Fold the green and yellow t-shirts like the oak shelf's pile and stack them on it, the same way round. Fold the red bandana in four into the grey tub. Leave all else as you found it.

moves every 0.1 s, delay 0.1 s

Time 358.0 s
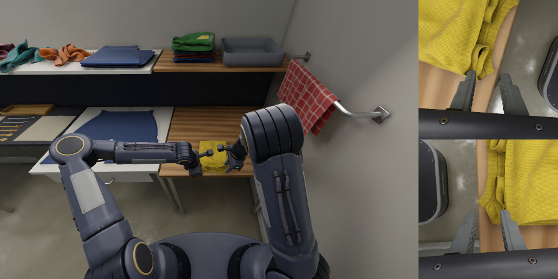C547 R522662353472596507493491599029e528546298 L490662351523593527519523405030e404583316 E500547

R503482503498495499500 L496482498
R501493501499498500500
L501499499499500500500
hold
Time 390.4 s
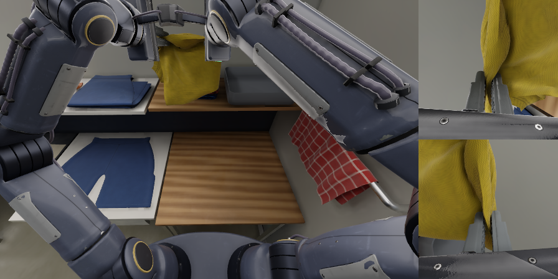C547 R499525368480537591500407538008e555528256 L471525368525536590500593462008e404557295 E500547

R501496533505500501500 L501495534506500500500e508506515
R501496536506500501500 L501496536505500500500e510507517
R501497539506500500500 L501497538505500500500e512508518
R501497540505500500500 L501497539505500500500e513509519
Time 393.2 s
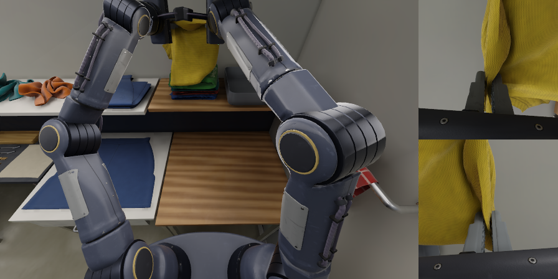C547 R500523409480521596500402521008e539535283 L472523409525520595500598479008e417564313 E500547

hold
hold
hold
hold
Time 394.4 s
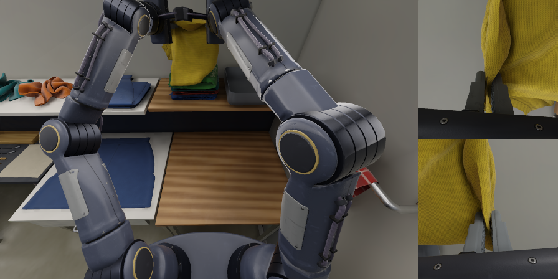C547 R500523409480521596500402521008e539535283 L472523409525520595500598479008e417564313 E500547

hold
hold
hold
hold
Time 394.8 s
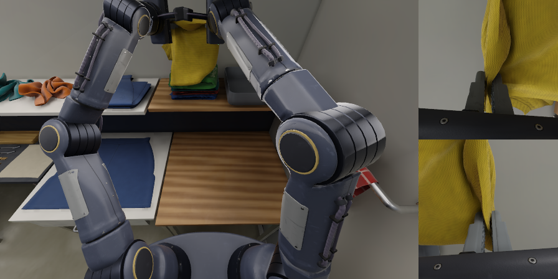C547 R500523409480521596500402521008e539535283 L472523409525520595500598479008e417564313 E500547

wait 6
R501497499 L501497498
R501492499e500494502 L501492498e501493501
R501484498e500485501 L501483498e500484501
R501475498e500479501 L501475498e502478501
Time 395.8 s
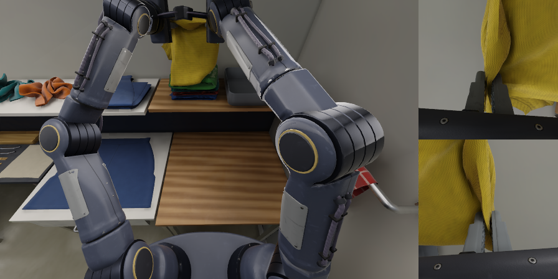C547 R500523409480521596500402521008e539536283 L472523409525520595500598479008e417565312 E500547

R501472498e499479503 L501472498e504476501
R501473499e499480504 L500473499e504476501
R501478499e499480502 L500477499e501479500
R501483499e500479499 L501483499e497482501
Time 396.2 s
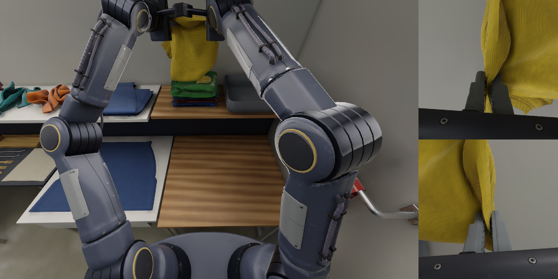C547 R500521409480521596500402521008e539535284 L472521409525520595500598479008e418563313 E500547

R501492498e500485498 L501491498501499500500e496490501
R501497498
hold
hold
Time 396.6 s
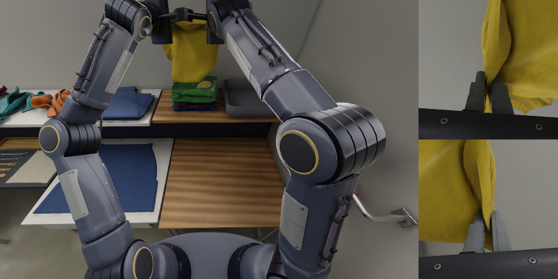C547 R500523409480521596500402521008e539535283 L472523409524520595500598479008e417564313 E500547

hold
hold
hold
hold
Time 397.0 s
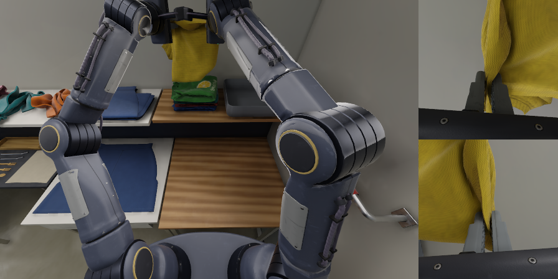C547 R500523409480521596500402521008e539535283 L472523409525520595500598479008e417564313 E500547

hold
hold
hold
hold
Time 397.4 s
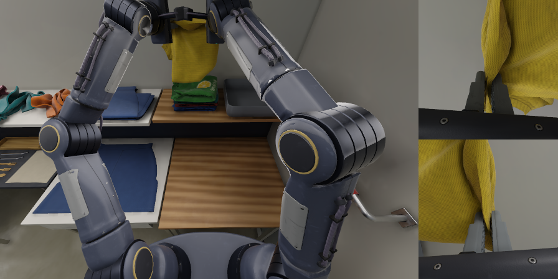C547 R500523409480521596500402521008e539535283 L472523409525520595500598479008e417564312 E500547

hold
hold
hold
hold
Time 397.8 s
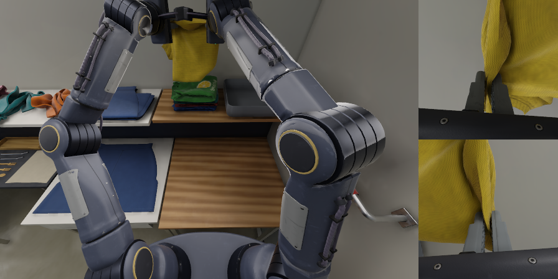C547 R500523409480521596500402521008e539535283 L472523409525520595500598479008e417564313 E500547

hold
hold
hold
hold
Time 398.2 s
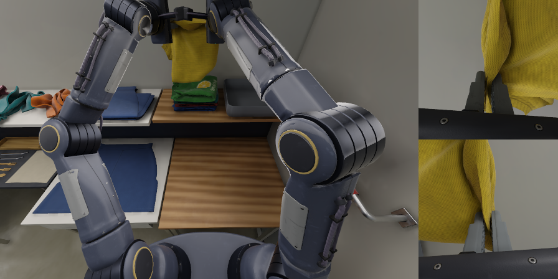C547 R500523409480521596500402521008e539535283 L472523409525520595500598479008e417564313 E500547

hold
hold
hold
hold
hold
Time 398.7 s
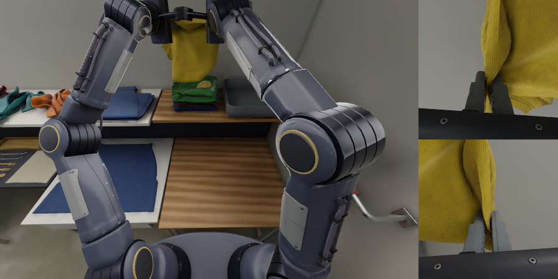C547 R500523409480521596500402521008e539535283 L472523409525520595500598479008e417564313 E500547

hold
hold
R502500508 L501500508
R503501517 L502502517
R504505522 L503504522
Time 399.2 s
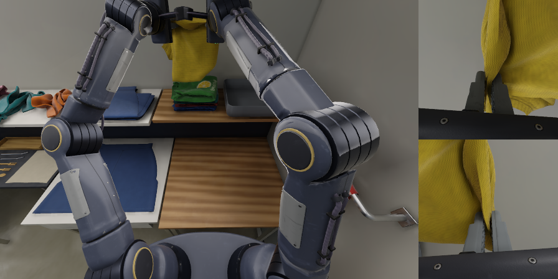C547 R500523412480520596500402521008e539536285 L472523412525520595500598479008e418564313 E500547

R503506519 L503505519
R502506513501500501500 L502505513501500501500
R502506509 L501506509
R501508506 L500508506
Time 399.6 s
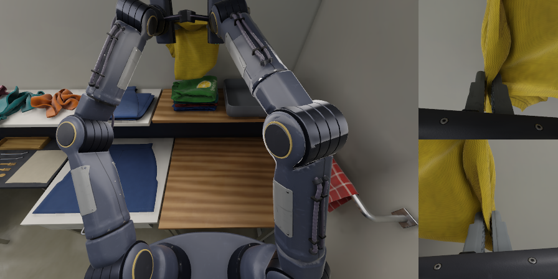C547 R500526419480520596500402521008e537540292 L473526419525520595500598479008e423565316 E500547

R501510503 L501511503
R501514500 L501514500e493510504
R501517499 L500516499e491512504
R501518499 L500518499
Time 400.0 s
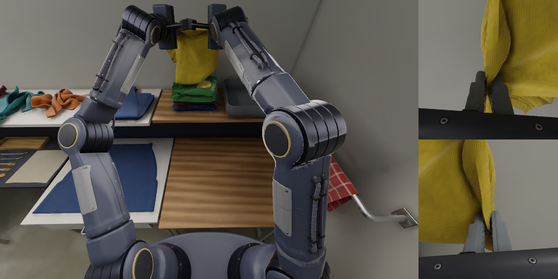C547 R501530421480520596500402521008e537540293 L473530421524520595500598480008e421568317 E500547

R501518500 L500518500500501500500
R501517501 L501518501
R501516503 L501516503499500500500
R501515506499500500500 L501514506
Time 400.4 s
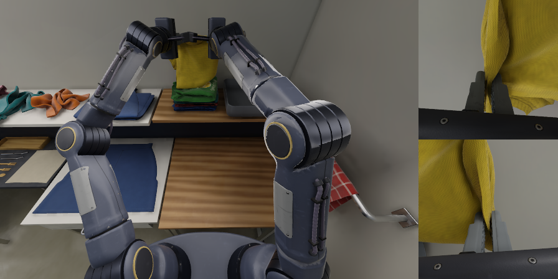C547 R501538422480520596500402520008e537539291 L473539422525520595500598479008e417572318 E500547

R501514509 L500513509
R501513511499500500500 L500513512500500500500
R501512512499500500500 L501512512499500500500
R501511512 L501511511e507509509
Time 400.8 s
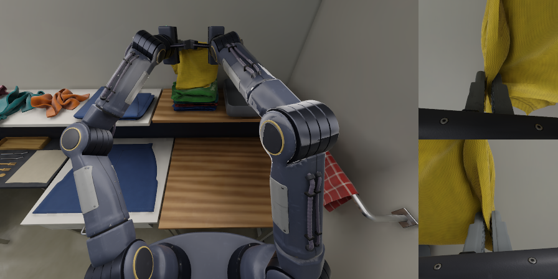C547 R501545426480522596500402522008e537541295 L473545426525521594500598478008e417574319 E500547

R501511511 L501510510
R501510511500500500500 L501510512500500500500
R501510512499500500500 L501509512
R501509513 L501510513
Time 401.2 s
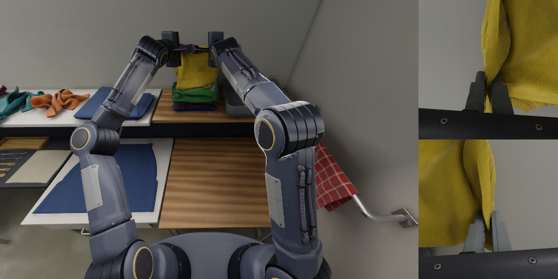C547 R501549432480522595500403523008e536545300 L473549432525523594500597477008e419578322 E500547

R501508513 L501508512499500500500
R501505507 L501505507
hold
hold
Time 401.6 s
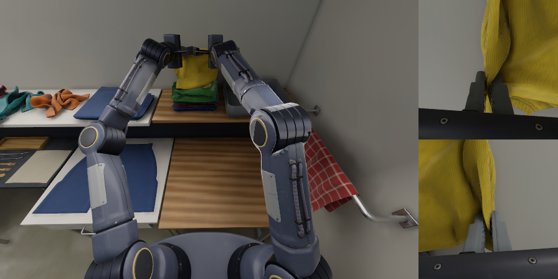C547 R501553436479523595500403524008e535550305 L473553436525524594500597475008e422579324 E500547

hold
hold
hold
L501498499
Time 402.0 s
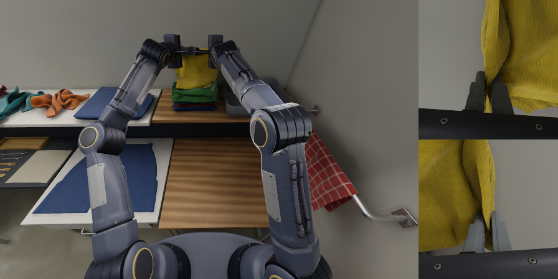C547 R501553436479523595500403524008e536549305 L473553436525524594500597475008e422579324 E500547

hold
L501498498
hold
hold
hold
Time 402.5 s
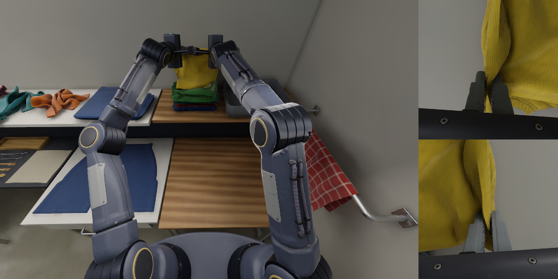C547 R501553436479523595500403524008e536549305 L473552436525524594500597475008e423579324 E500547

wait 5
R500500498 L501500498
R500505495498500500500 L500506495
R501511491497500500500 L500512491499500501500
R501513488497500500500 L499514488497500501500e489507499
R500513486496500500500 L500512487496500500500
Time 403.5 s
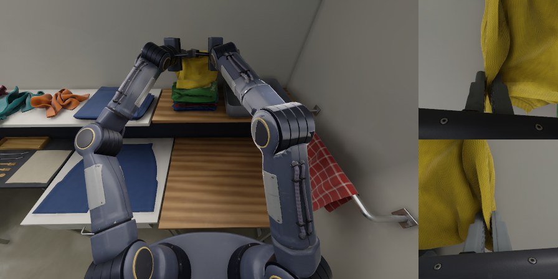C547 R501556434479526594500404526008e536548304 L473556434525525594499597474008e420580323 E500547

R501511486496500500500 L501512487497500500500
R501511485496500500500 L501511485496500500500
R501510483496501500500 L501510483496500500500
R501510482496501500500 L500509482496500500500
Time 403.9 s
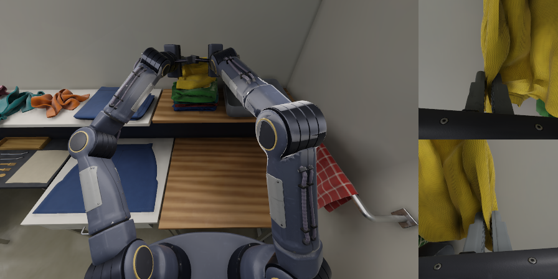C547 R501561429479531593500405532008e536545300 L473561429525530592500595469008e415581322 E500547

R500509482496500500500 L500509482496500500500
R501509483496500500500 L500509483496500500500
R501509483495500500500 L501509483496500501500e493502497
R501509483495500500500 L501510483496500501500
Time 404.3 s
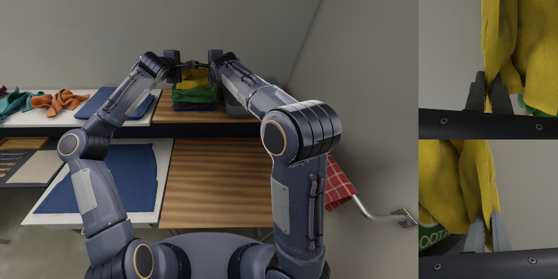C547 R501565423480536591500407536008e537541294 L473565423525535591500593464008e410581319 E500547

R501509483496500500500 L501510483496500500500
R501509483496500500500 L501509483495500500500
R500509483496500500500 L501508483495500500500
R501510483495500500500 L501509483496500500500
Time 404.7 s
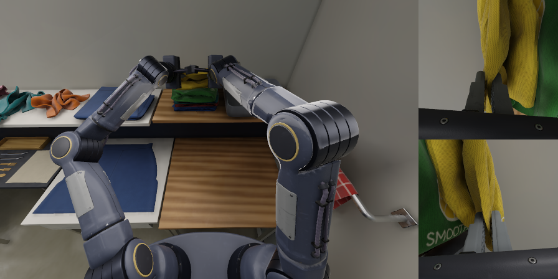C547 R500569416480541589500409542008e538538290 L473569416524540588500591459008e407581317 E500547

R501510482495500500500 L500509483496500500500e493503496
R501509482496500500500 L500509483496500500500
R501508483497500500500 L501509483496500500500
R501508484497500500500 L501508484496500501500
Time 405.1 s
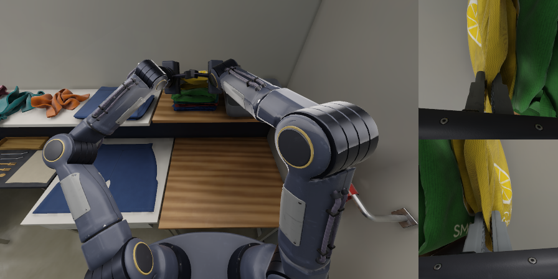C547 R500573409480547586500412548008e539536286 L472574409524546586500588453008e404581315 E500547

R501504489 L501505489
hold
R501500499499500500500
hold
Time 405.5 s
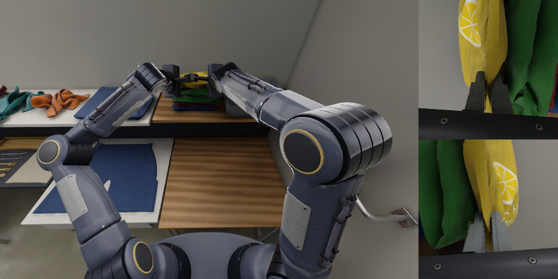C547 R500575406480549585500413550008e540535283 L473576406524548584499587451008e402580313 E500547

hold
hold
hold
R501499498
hold
hold
R501499498
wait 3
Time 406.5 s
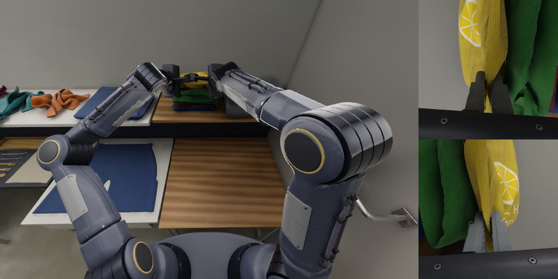C547 R501575405480550584500414551008e540535283 L473576406524548584499587451008e402580313 E500547

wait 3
R501499498500500500496 L501499499500500500508
R501499498501500500504 L501499499500500499510
L501498498500500499505
R501498499500501501510 L501498498500500500511
L501498498
R501498498500500500518 L501498498499501500507
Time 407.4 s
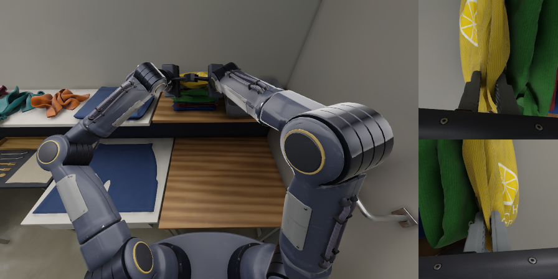C547 R501575405480549585500413550006e540535283 L473575406524548584500587451018e402580313 E500547

R501498498 L501497498
R501497498501500500500 L501497497
R501497496 L501497495
R502497493 L500497493
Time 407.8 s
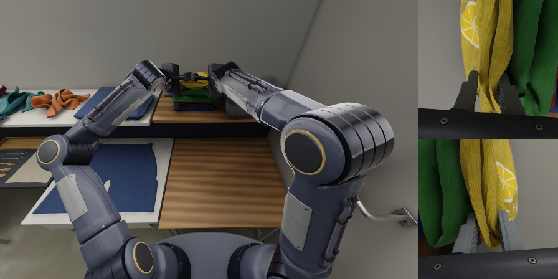C547 R501575405480549585500413550024e540535282 L473575406525549584500586450025e402580313 E500547

R503497486 L499496487e495500496
R504496481 L498495481e492499493
R504495478 L497494478e491497491
R505494478 L496495478e491495489
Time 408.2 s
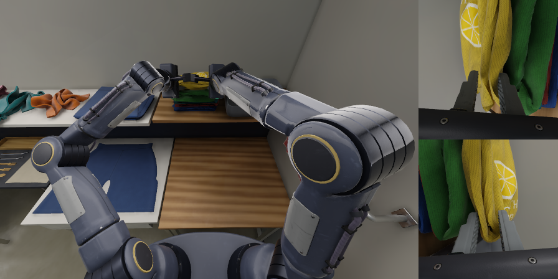C547 R501574401480548585501413550024e541533278 L472574401525549584500586450025e400579311 E500547

R505494481e504495484 L496494481e492496490
R506494484499500500500e505496487 L496493484e494497492
R506493485 L495492486499500500500
R508491486499500500500 L494491487
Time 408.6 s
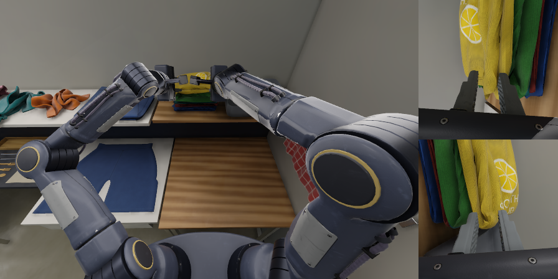C547 R503572394480548585501413550024e544531271 L470572394525549584500587450025e396577307 E500547

R509489487499500500500 L493489487499500500500
R510488487 L492488487499500500500
R511487488499500500500 L491487488
R512487489 L490486489499500500500
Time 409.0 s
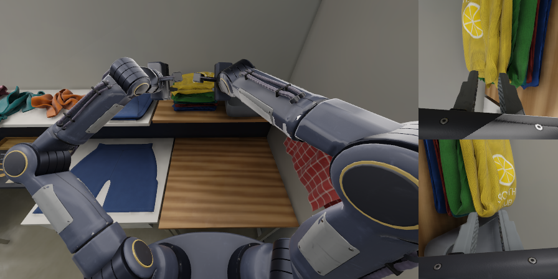C547 R506568388480550584501414551024e549529267 L467568389525550583500586448025e394575303 E500547

R512485491499500500500 L489486491499500500500
R511486491 L489486492499500500500e498498496
R508490494499500500500 L494490495
hold
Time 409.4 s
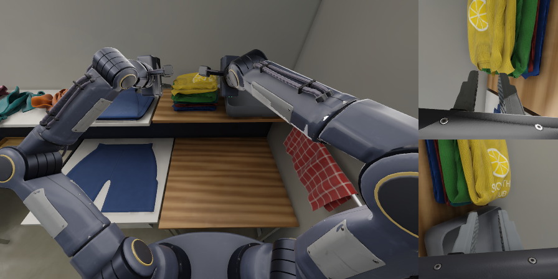C547 R510563385480551584500415552024e554529264 L463563385525551582500585447025e392573300 E500547

L500499499
R500500499
hold
hold
